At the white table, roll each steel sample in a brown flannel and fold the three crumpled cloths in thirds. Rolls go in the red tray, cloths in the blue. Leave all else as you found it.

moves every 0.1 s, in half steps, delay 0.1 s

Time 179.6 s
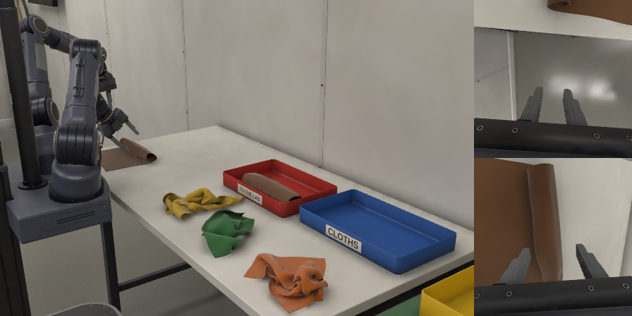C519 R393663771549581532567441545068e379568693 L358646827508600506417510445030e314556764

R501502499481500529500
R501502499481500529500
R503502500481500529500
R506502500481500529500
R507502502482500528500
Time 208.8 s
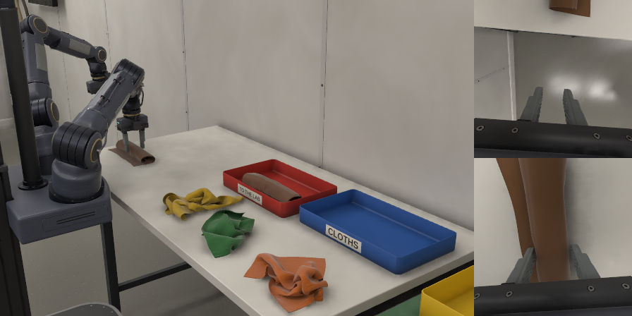C519 R395673773500600500584500555047e409587701 L358646827508600506417510445030e314556764

R500498497500500500500
R499498496500500500493
hold
R500498497500500500493
hold
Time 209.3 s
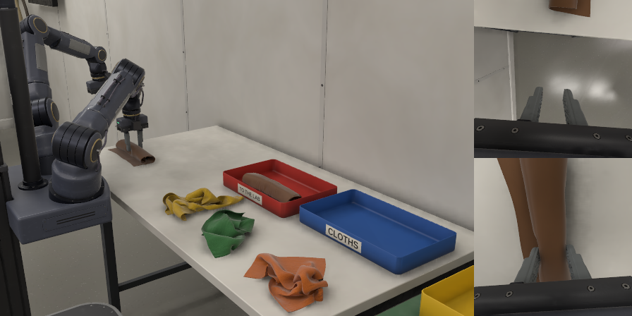C519 R395673773500600500584500555035e409587700 L358646827508600506417510445030e314556764

R500500497500500500493
hold
R500500497500500500493
R500500497500500500504
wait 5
R500498497503500497500
R500494497507500487500
R499490499516500476500
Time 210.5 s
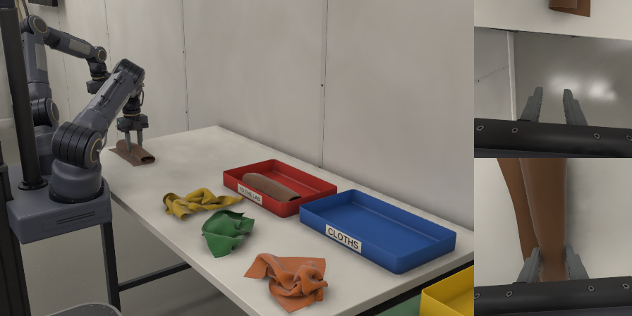C519 R395673773500600501584499555034e409587700 L358646828508600506417510445030e314556764

R499488499520498469500
R499490499520498469500
R501492499519500471500
R501494499520502469500
R501494499520500469500
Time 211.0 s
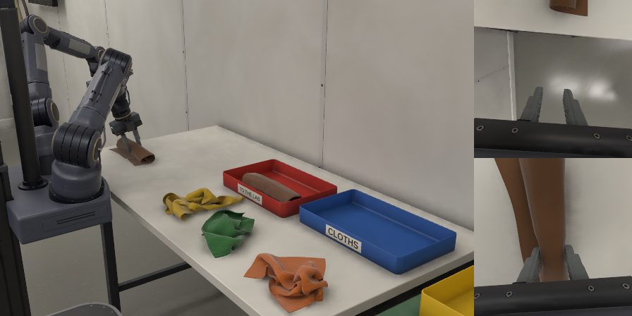C519 R395671773524596516580471553034e399577698 L358646827508600506417510445030e314556764

R500494500520500469500e442484497
R501496499520500469500
R501498499520500469500
R501498499519500471500
R501496499519500471500
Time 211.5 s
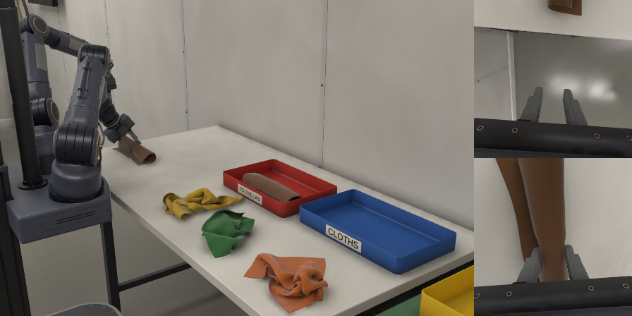C519 R396671774549581533567441545034e382572697 L358646828508600506417510445030e314556764

R501496499520500469500
R500500497520500469500
R499504499520500469500
R500506497519500471500
R500502497513500482500
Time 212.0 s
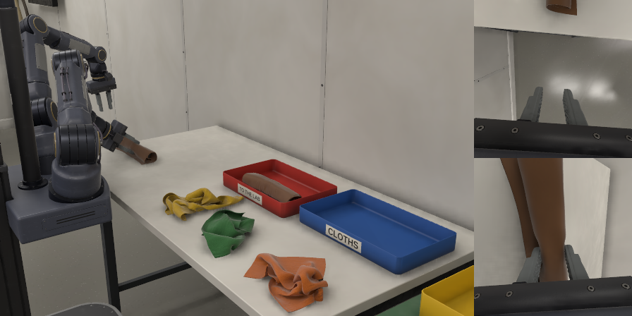C519 R396671774568558545548419532034e361578696 L358646827508600506417510445030e314556764

hold
hold
hold
hold
R500498497500500500510
R501498499500500500507
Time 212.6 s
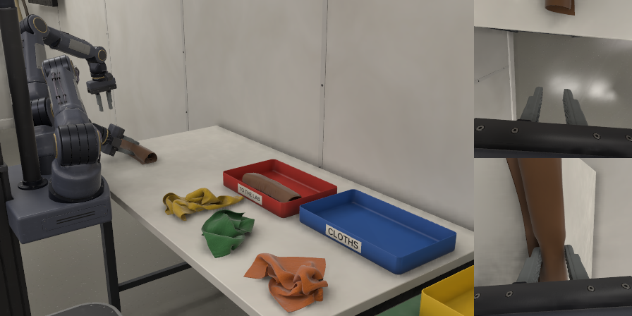C519 R396672774572550548542413528034e356581696 L358646827508600506417510445030e314556764

hold
R500496497
R493498493
R487496490
R483490488
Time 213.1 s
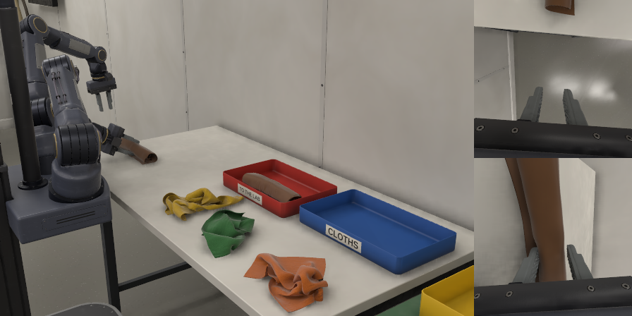C519 R396671774572550548542413528041e356581696 L358646828508600506417510445030e314556764

R485484487499500501527e507484493
R490480490493500513500
R494478494484500524500
R497474497480500531500
R497472497479500533500
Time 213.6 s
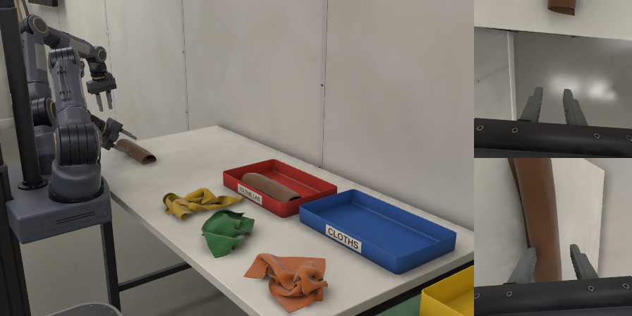C519 R393667772566561544551421534058e361574694 L358646827508600506417510445030e314556764

R499476496479500533500
R497482494478500532500
R497492497480500531500
R499500499481500529500
R501504499481500529500
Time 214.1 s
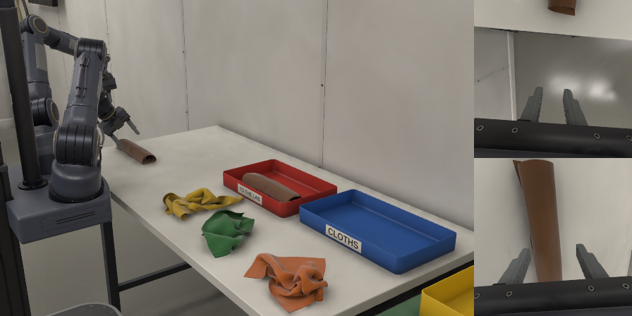C519 R393663772544585530570447547068e383567693 L358646827508600506417510445030e314556764

R501502499481500529500
R504502499481500529500
R504502499482500528500
R507502502481500529500
R506500503481500529500
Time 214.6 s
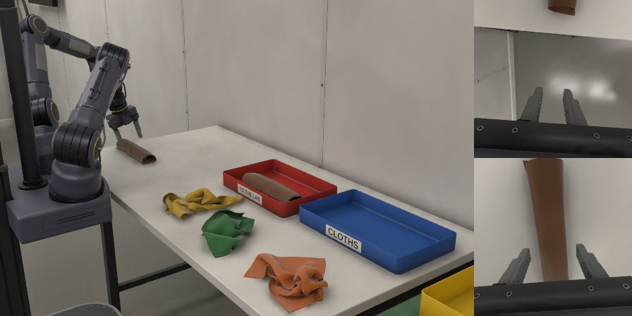C519 R394664772520597514581475554068e399573695 L358646827508600506417510445030e314556764

R508502503481500529500
R508500503484500527500
R506498500490500515500
R501498499
R497498497500500500500
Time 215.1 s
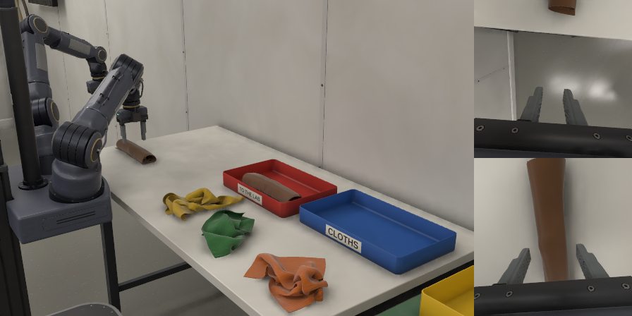C519 R395664773500600500583500555068e408583699 L358646828508600506417510445030e314556764

hold
R500502497
R501518499
R501534499
R503540497
R503536497
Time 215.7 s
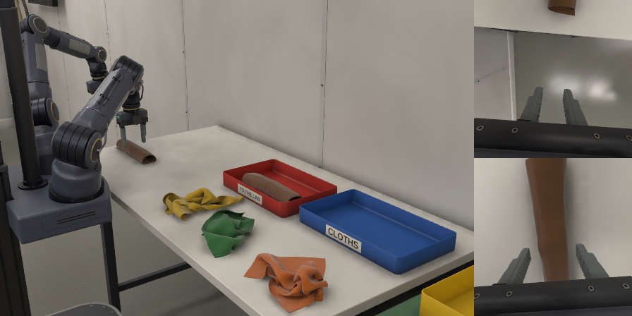C519 R395668773500600500583500555068e408585700 L358646827508600506417510445030e314556764

R501526499
R500522497
R500514497
R499510499
hold
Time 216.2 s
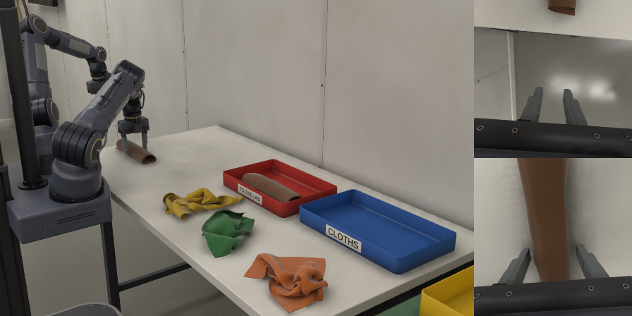C519 R396675773500600500583500555068e409588701 L358646827508600506417510445030e314556764

hold
R500496497500500500478
hold
hold
hold
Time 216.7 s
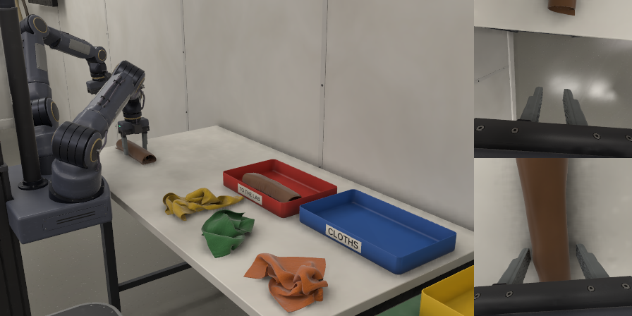C519 R396676773500600500583500555068e409588701 L358646827508600506417510445030e314556764

hold
hold
R500498497500500500490
R500498497500500500490
R500500497500500500490
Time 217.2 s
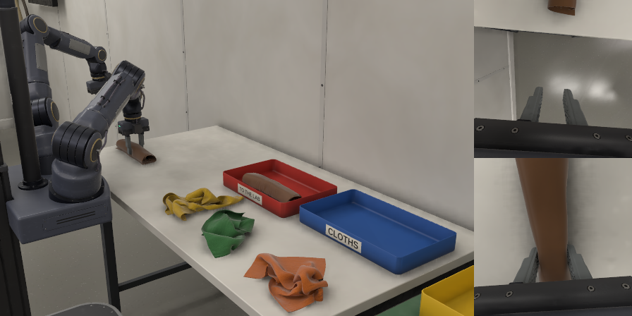C519 R396676773500600500583500555037e409588701 L358646827508600506417510445030e314556764

R499500499500500500490
R500500497500500500490
R500502497501500499490
R500502497501500499490
hold
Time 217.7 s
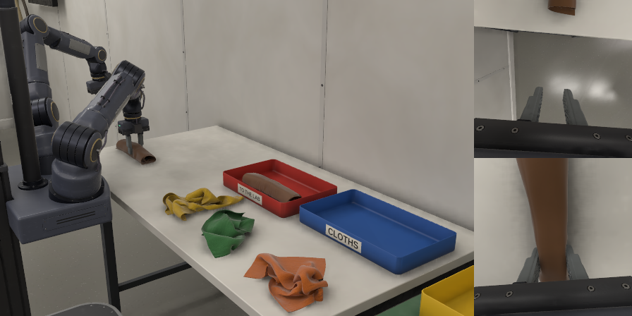C519 R396676773500600500583500555034e409588701 L358646827508600506417510445030e314556764

hold
R500498497
R500484497
R500468497
R502458496
R503454494
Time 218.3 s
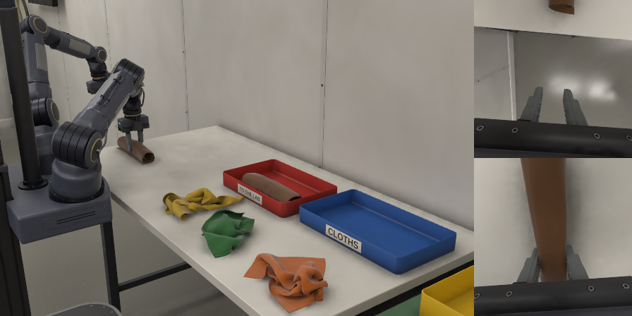C519 R396672773500600500583500555034e409587700 L358646828508600506417510445030e314556764

R506454494
R507458496
R514456492
R523454484
R536452474
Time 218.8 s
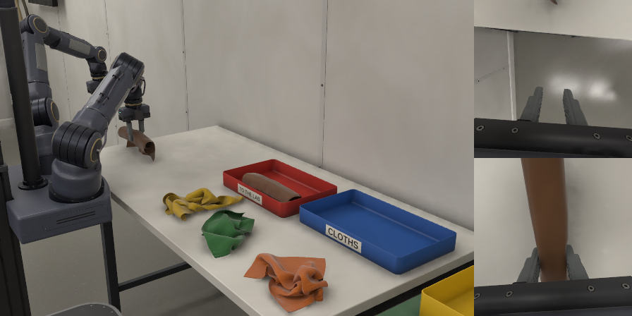C519 R399661772500600500583500555034e409581698 L358646828508600506417510445030e314556764

R546452467
R555456462
R559460457
R559470457e540480461
R560478459
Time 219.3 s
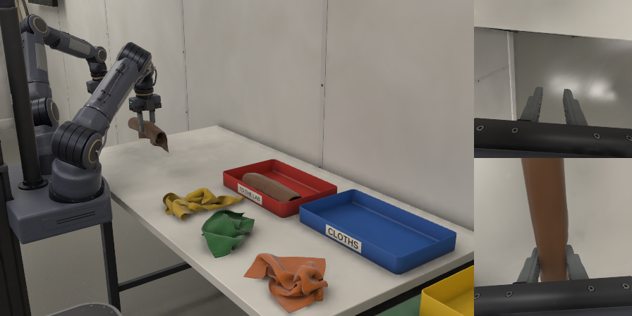C519 R412650764500600500583500555034e417572688 L358646827508600506417510445030e314556764

R559486460
R556490460
R552494462
R555496462
R555496462
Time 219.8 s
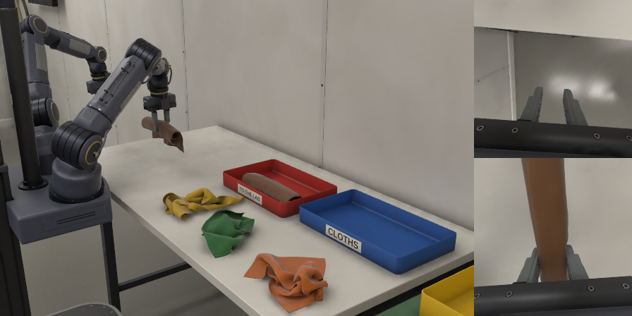C519 R427648754500600500583500555034e426568679 L358646827508600506417510445030e314556764

R556496460
R556494460
R557494462
R557496459
R557496459
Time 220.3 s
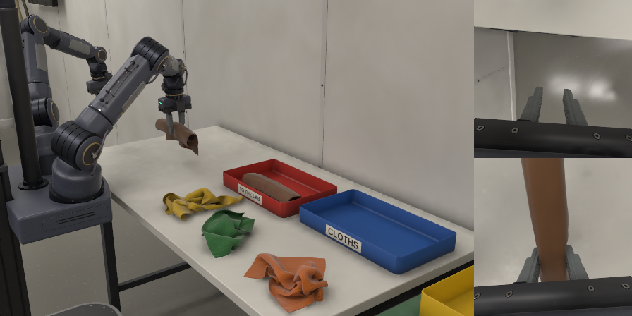C519 R442648745500600500583500555034e433566670 L358646827508600506417510445030e314556764

R560496459
R559496460
R559496457
R559496457
R562496458
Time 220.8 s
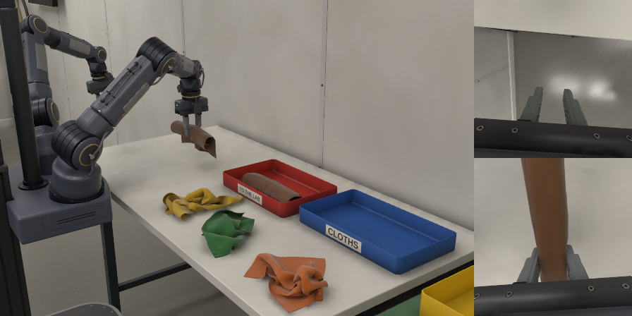C519 R458647734500600500583500555034e438566662 L358646827508600506417510445030e314556764

R562496458
R565496455
R562498455
R560498456
R565496455
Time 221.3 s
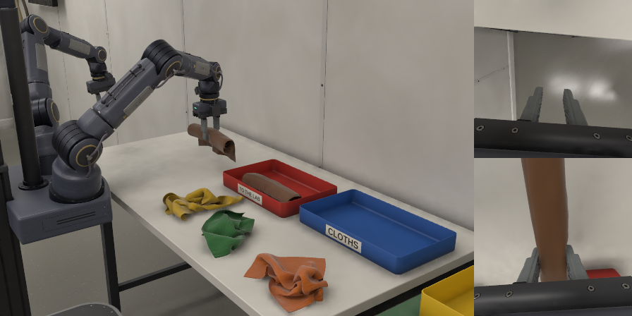C519 R474647723500600500583500555034e443567654 L358646827508600506417510445030e314556764

R565496455
R566496453
R568498452
R566498453
R568498452
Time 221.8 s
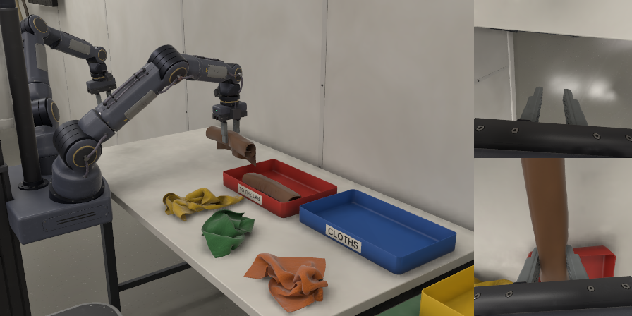C519 R492647712500600500583500555034e448570649 L358646827508600506417510445030e314556764

R565496455
R542496468
hold
R499498499
hold
